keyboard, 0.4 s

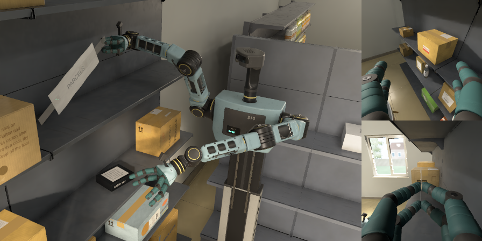R -294 331 1402, -36 -4 -93, -93 0 36, 0, tips 19 -5 130, 19 5 130, -19 4 130, -19 -6 130. L -102 730 984, -80 34 -49, -53 0 85, 112, tips 19 66 131, 19 -66 131, -19 -66 131, -19 66 131. Camera 2069, 2 42 91, 100 -5 0

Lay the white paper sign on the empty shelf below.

R> a1 f6 w9 i2 e1
